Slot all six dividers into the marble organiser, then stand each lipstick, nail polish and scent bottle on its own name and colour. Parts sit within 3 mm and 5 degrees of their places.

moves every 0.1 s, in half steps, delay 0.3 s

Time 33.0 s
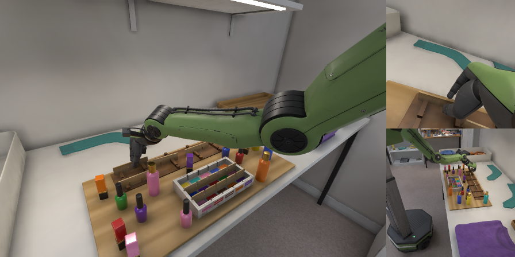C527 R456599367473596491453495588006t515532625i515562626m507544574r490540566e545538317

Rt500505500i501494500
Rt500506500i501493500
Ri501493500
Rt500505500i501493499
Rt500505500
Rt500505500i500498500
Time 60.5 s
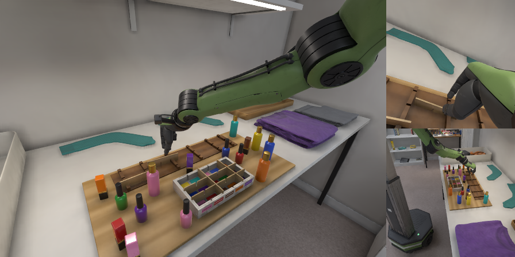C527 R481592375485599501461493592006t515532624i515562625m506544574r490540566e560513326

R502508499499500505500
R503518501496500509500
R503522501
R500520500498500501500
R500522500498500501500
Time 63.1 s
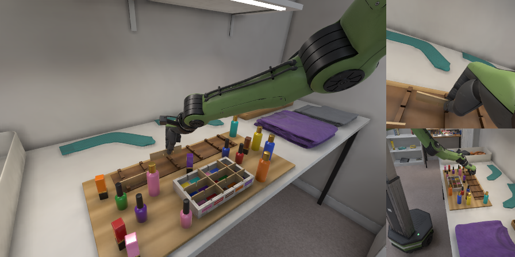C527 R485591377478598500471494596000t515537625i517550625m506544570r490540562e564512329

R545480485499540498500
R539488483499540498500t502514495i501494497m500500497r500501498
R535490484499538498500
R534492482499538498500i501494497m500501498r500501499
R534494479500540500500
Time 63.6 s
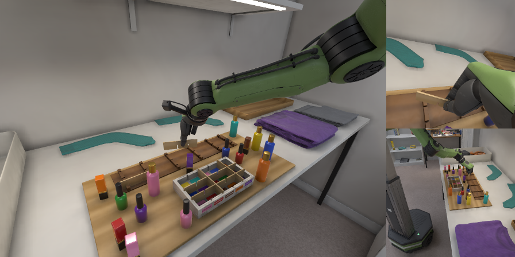C527 R498582375481598506508495600000t515537625i517550625m506544566r490541557e573509333

R533494478500540500500
R533496478502540499500
R533496478502538499500
R537500473503538498500
R541502468504538500500
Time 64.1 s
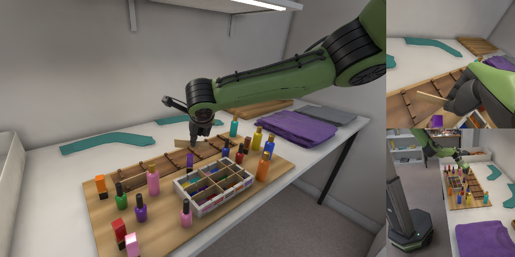C527 R507580371485598512542495591000t515537624i517550625m506545563r490542556e574511330

R545506462504540500500
R549512457504540500500
R547518453504538500500
R540524450502536499500
R530528454502532499500
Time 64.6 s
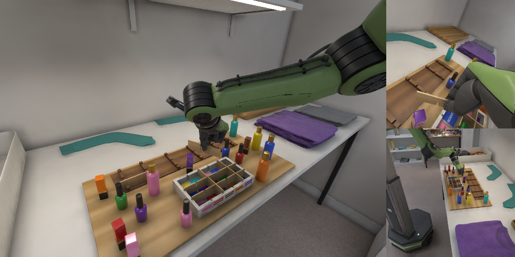C527 R518581363490598519570493571000t515537624i517550625m506545563r490542556e575514326

R520530460500526500500
R511524472500518500500
R505512485
hold
hold
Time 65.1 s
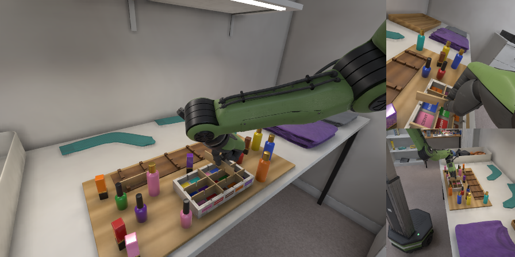C527 R527588352496597522587492549000t515537624i517550625m506545563r490542556e574519318

hold
R500502500501502502500
R501506502501504502500
R503508501501504502500
R503506501501504502500t503514495i501495497m500500499r500501499
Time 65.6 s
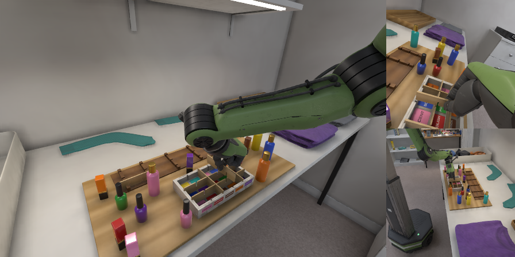C527 R527588351496597522588493546000t515537624i517550625m506545563r490542556e574519318

R503508501
R501512502
R500516500499500503500
R500514500499500503500
R502516499
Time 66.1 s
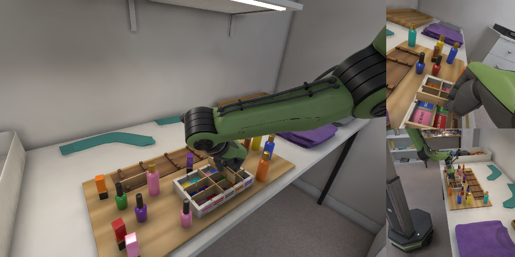C527 R528590351496597523590493544000t515538624i517550625m506545563r490543555e574519317

R502516499498500501500
R502518499498500501500
R501520502499500503500
R501520502499500503500
R500518500498500501500
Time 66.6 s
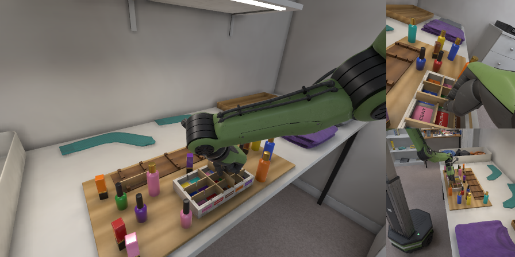C527 R528595351494597522590495544000t515538624i517550625m506545562r490543555e573520316

R500510500
hold
hold
Rt501507498i500497499
Rt499500500i500501500
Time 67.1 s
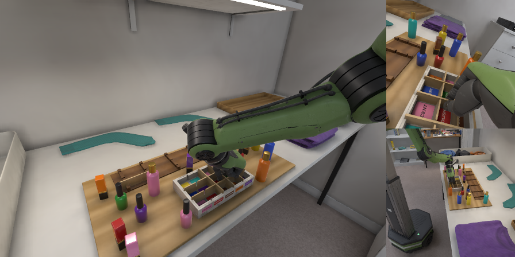C527 R528598351493598521590497544000t515538624i517550625m506545562r490543555e572521315

Rt500498500i500502501
Rt500498500i499503501
Rt501497499i499505501
Rt500493500i498512501m500499503r500499503
Rt500493500i498514501m500499507r500499505
Rt500497500i499509500m500498507r500499506
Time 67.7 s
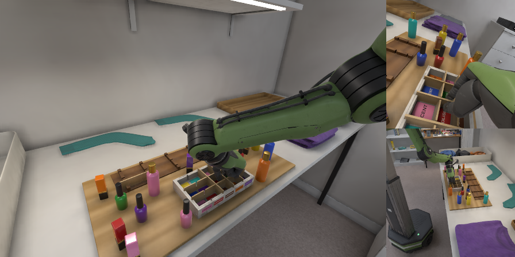C527 R528599351493598521590497544000t515534625i516552626m506545562r490543555e572521315

Rt500502500m500499507r500499505
Rt500504500m500500505r500499505
Ri500501499m500501503r500498504
Rm500501502r500499503
R500492500500496500500
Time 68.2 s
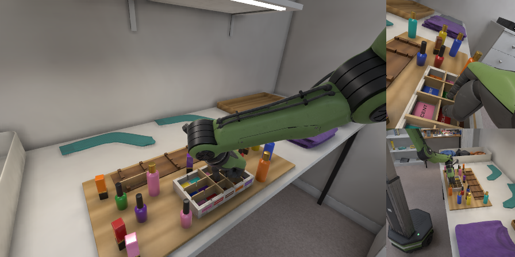C527 R528599351493598521590497544006t515531624i515561626m507543572r490541563e572521315

R500480500500490500500
R501466502501484502500
R503454505501476502500
R507450515502470499500
R510450529503466498500
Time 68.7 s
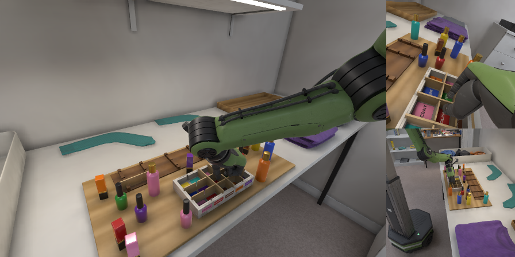C527 R528595352492598521587497549005t515532624i515561626m507544574r490540566e575520317

R514458538506464499500
R514466543507464500500
R515474540505464501500
R513478537505464501500
R512482535503462501500
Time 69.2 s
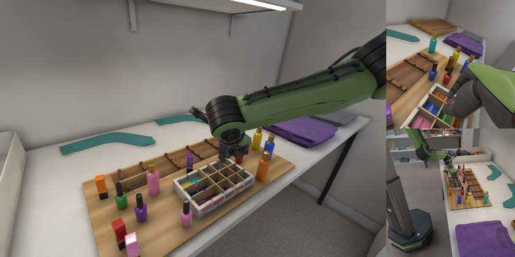C527 R530584358487597521571495570005t515532624i515561626m507544574r490540566e585513325

R512486535503462501500
R513488537502464499500
R513488541502464499500
R514490547502462499500
R518490552501462497500
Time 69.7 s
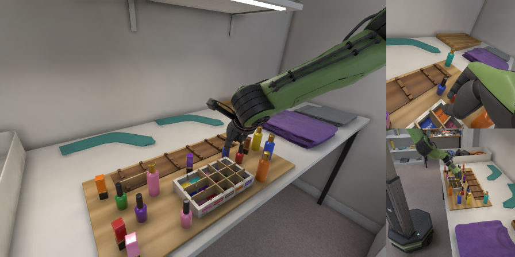C527 R533579368479596518542492591005t515532624i515561626m507544574r490540566e596497338

R521492562498464497500
R522494571498466497500
R523498577495472496500
R521506578495478499500
R520514568495486499500
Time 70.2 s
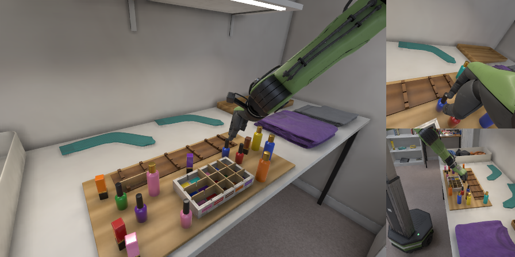C527 R538577383477597510510492599005t515532624i515561626m507544574r490540566e596478350

R517518551497492499500
R509514530500496500500
R503508512
hold
hold
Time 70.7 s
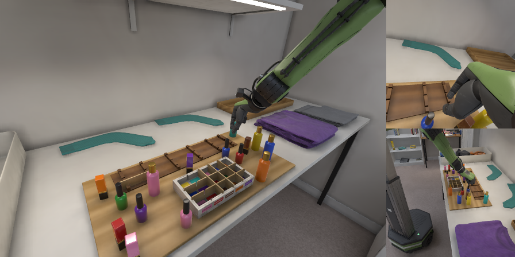C527 R543580397477597504498496600005t515532624i515561626m507544574r490540566e595476351

hold
hold
B500500501
B500500507
B500500520
R497498499 B500500535
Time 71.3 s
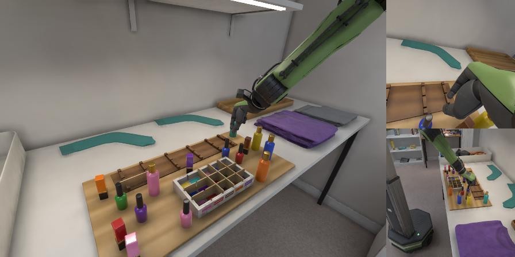C527 R543581398477597504498495600005t515532624i515561626m507544574r490540566e595477351

B500500549
R496500498 B500500560
B500500569
R499500498 B500500575
R499498498 B500500578
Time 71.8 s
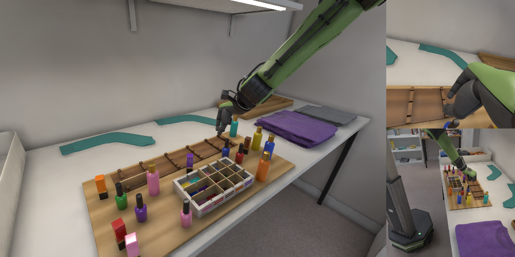C527 R521581391477597501485495599005t515533624i515561626m507544574r490540566e579477351

B500500578
B500500575
B500500569
B500500561
B500500550
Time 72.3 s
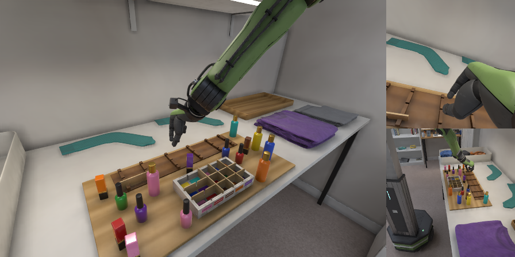C527 R481581367477597495459495591005t515532624i515561626m507544574r490540566e548477344

R501500502 B500500537
B500500522
R502500503
hold
hold
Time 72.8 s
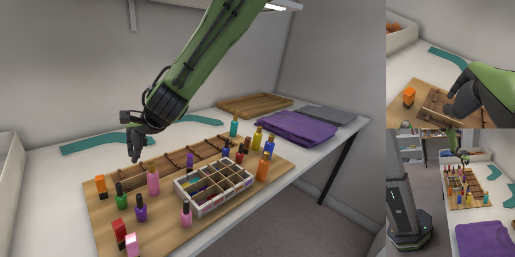C527 R461581348478597491444495583005t515532624i515561626m507544574r490540566e531477336

R500498500
hold
hold
R501510502502500499500
R502522503503500498500
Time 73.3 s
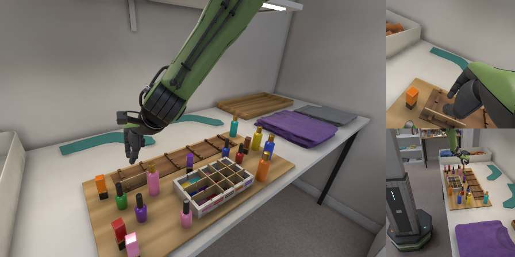C527 R461580348478597491444495583005t515532624i515561626m507544574r490540566e530477336

R504544502505502497500
R502558503505504497500
R504558502503512498500
R501546502502516499500
R501534502502514499500
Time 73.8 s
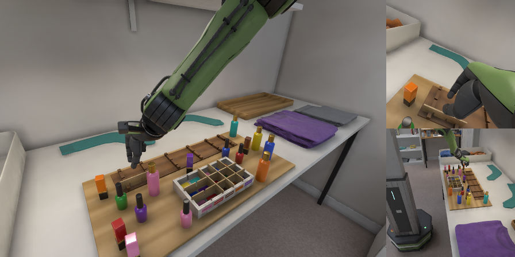C527 R462589349480598494445494584005t515533624i515561626m507544574r490540566e534488332

R500528500501508497500
R500524500501502497500
R500522500502500496500
R500514500
hold
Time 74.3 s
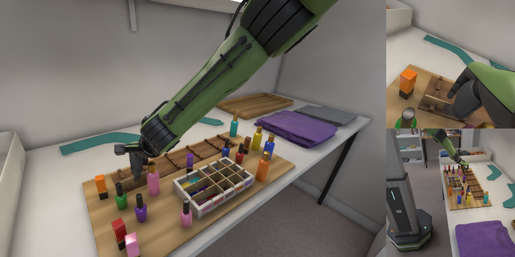C527 R462598349482598496453494588005t515533624i515561626m507544574r490540566e534499324

hold
R500498500500500500500
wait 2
Rt500505500i500495500
hold
Rt500505500i500494500
Rt500505500i501494500
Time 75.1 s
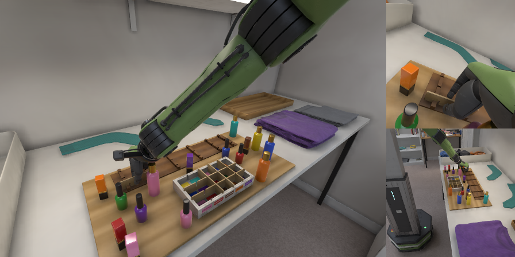C527 R462600349483599497453494588004t515533625i515561626m507544574r490540566e533501322

Rt500505500i501494500
Rt500505500
R500492500t501503498i501495498
R502480499501500502500t501508497i501492497m500500498r500500498
R504464511503494501500t502513494i502489495m500500497r500500497
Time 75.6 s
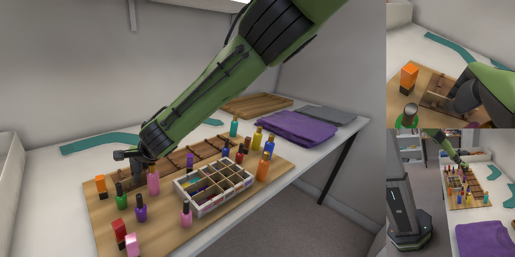C527 R462600349483599497453494588000t515539625i516554626m507544574r490540566e533501322

R513450529506484499500i501491497m500500497
R518446538509474492500t501513495i501493497m500500497r500500497
R519454531512468488500i501493497m500500497r500500497
R517466520511466484500t502513496m500500497
R514476512509464483500m500500497r500500497
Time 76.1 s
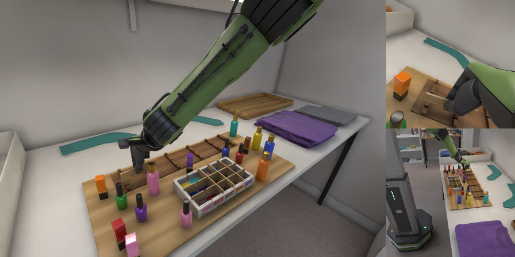C527 R465590354485599500444491583000t515538624i517550625m507544571r490540563e535490331

R512482509507464484500
R512484509504464484500m500500497r500501497
R511486507502462485500
R511488507500462484500i501494497m500500497r500501498
R513490506496462486500
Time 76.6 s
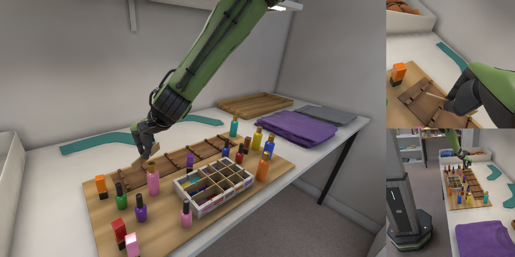C527 R468584358496600504423494563000t515537625i517550625m507544567r490540559e533479336

R514488508496464486500
R517486509493464485500m500501499r500501499
R521484508489464486500
R526482508486464485500
R530480507485464486500
